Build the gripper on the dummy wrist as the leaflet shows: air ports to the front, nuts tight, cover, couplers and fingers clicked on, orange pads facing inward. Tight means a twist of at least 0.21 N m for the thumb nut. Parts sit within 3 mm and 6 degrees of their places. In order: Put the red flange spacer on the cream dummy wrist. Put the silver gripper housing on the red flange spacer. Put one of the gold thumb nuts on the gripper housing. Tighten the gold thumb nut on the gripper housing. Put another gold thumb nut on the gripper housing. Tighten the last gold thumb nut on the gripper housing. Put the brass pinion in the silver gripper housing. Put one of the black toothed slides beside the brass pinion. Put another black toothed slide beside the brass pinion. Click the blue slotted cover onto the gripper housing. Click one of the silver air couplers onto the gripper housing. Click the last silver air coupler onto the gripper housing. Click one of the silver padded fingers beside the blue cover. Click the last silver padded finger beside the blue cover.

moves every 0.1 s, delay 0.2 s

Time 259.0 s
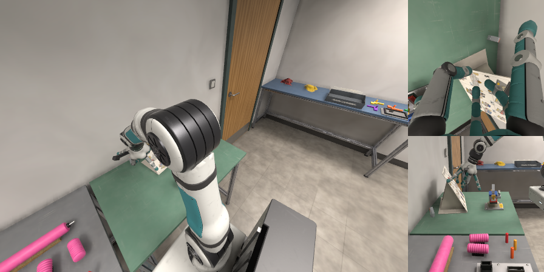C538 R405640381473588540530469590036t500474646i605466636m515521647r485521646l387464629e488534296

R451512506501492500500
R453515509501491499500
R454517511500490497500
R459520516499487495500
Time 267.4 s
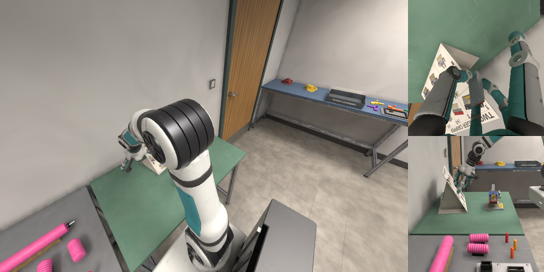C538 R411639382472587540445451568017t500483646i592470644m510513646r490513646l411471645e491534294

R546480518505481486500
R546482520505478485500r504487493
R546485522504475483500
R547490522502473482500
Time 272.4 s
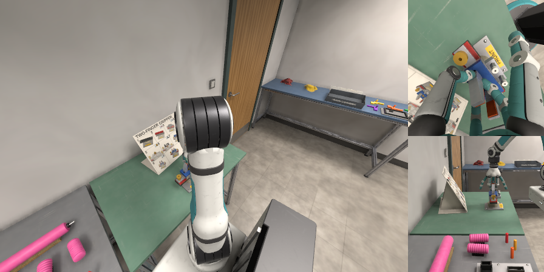C538 R482659384498600501430500429016t500484645i592470644m509513645r491513645l411471645e498535305

R500504499
R500501499
R500498499
R500496499
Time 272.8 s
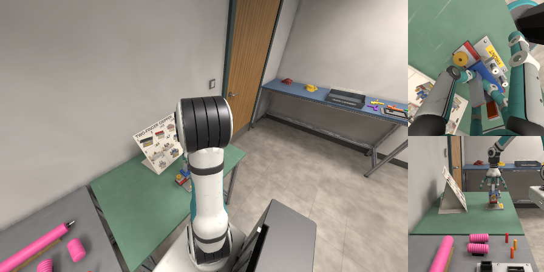C538 R482659384498600501430500429016t500484645i592470644m508513645r492514645l411471645e498535304

R500496499
R501497499
Rm488479485r512480485
hold
R501499499
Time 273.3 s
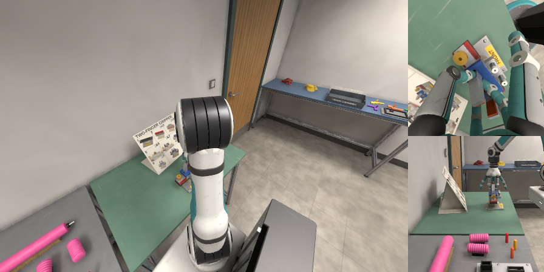C538 R482659384498600501430499429016t500484645i592470644m508514645r492514645l411471645e498535303

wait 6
Rm489478484r511479485
Rt500525483m489480485r511480486
Rt500513493m495489494r505490494
Rt500500499m499500500r501500500
Rt500499500m500501500r500501500
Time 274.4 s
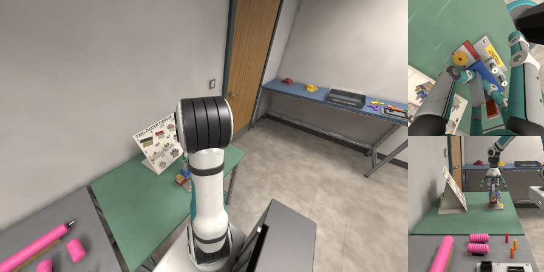C538 R482659384498600501430499429016t500484645i592470644m508514645r492514645l411471645e498535303

hold
Rt500500499m501500499r499500499
R500500500t500500499m501501499r499501499
Rt500497499m503502499r498503499
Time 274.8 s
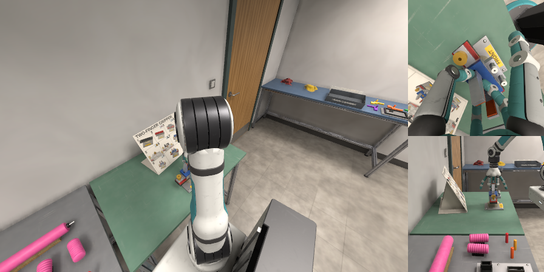C538 R482659384498600501430499429020t500481646i592470644m509516646r491516646l411471645e498535303

hold
Rm501502501r499502501
Rt500499501i509497494m502502501r498501501l489497494
Rt500499501i515495490m502502501r498501501l487496492
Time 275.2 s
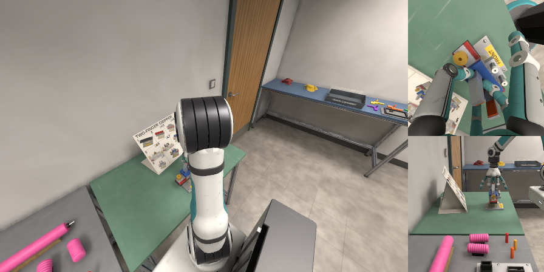C538 R482659384498600501430499429027t500478645i592470644m511518646r489518645l411471645e498535304

Rt500498502i516495489m503501501r498501501l487496492
Ri512496491r498501501l488496492
Ri507498494l491497494
Ri504499496l492497494
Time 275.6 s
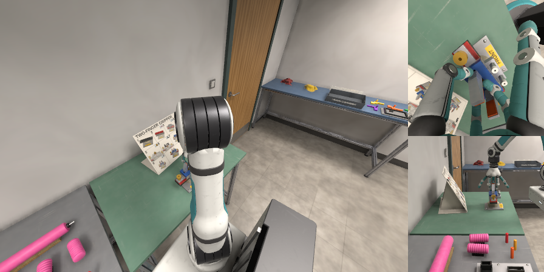C538 R482659384498600501430499429030t500476647i608465633m513519646r487519646l397467637e498535304

R501492499t500496500m502503500r497503500l494498495
R501481499t500493500i503499497m504506500r495506500
R500471500t500490500m506509500r494508500
R500466500t500489500m507510500r493509500
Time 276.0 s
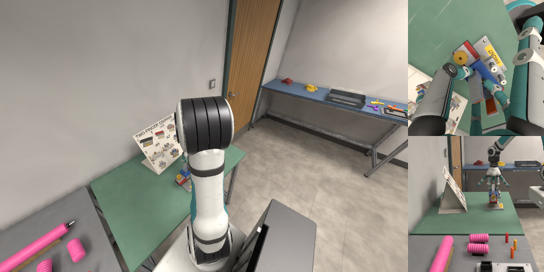C538 R482655384498600501430499429037t500473647i609464633m515521647r485521646l388464630e499534301

R503462500500502500500t500489500m507510500r493510500
R506461500501506500500t500489500i503499497m507510500r493510500
R514464501504516501500t500489500m507509500r493510500
R525470503506529502500
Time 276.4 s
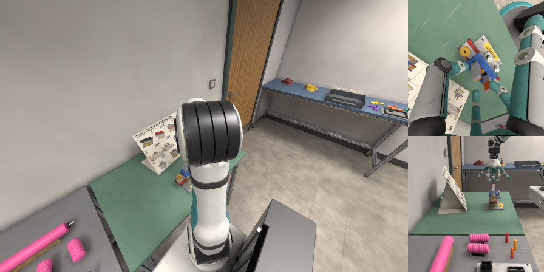C538 R483640384498600502427500432064t500459647i611464631m523532647r477532646l387463630e501533292

R532475503508536503500
R534477504509538504500
R533477504509538505500
R533478504509538505500
